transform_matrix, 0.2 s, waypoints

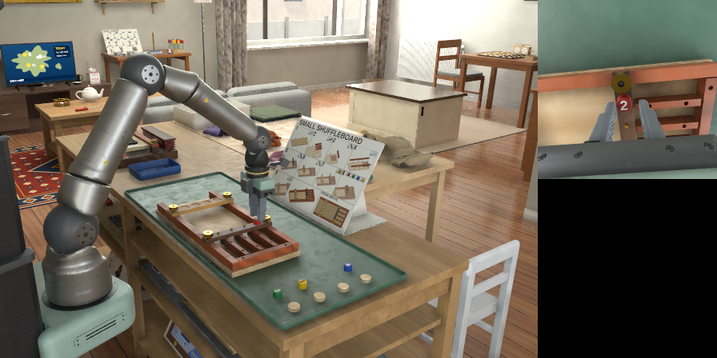R 546 -114 91, 1 0 -100, -30 -95 0, 31. Base. Camera -511 -1002 693, 73 59 -34, 63 -78 0
matrix: 0.955 -0.297 0.006 0.546 -0.297 -0.955 -0.001 -0.114 0.006 -0.001 -1.000 0.091; gripper: 0.031
base: 0.000 0.000 0.000

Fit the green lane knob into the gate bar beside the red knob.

matrix: 0.955 -0.298 0.005 0.521 -0.298 -0.955 0.000 -0.141 0.005 -0.002 -1.000 0.106
